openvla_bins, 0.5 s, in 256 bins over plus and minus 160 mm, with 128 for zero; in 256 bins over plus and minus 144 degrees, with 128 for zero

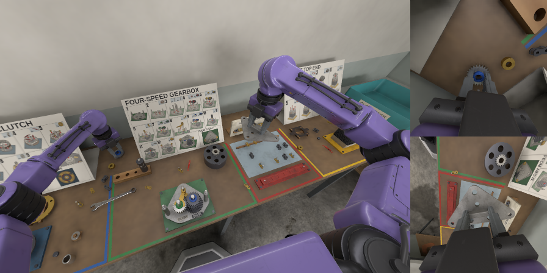R 194 -35 567, 0 66 75, -67 -56 49, 43. L -431 74 740, 0 66 75, -65 57 -50, 25. Base. Camera 631, 0 -66 -75

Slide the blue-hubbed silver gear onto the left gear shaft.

128 128 128 128 128 128 90 163 106 63 128 124 124 0 128 128 128
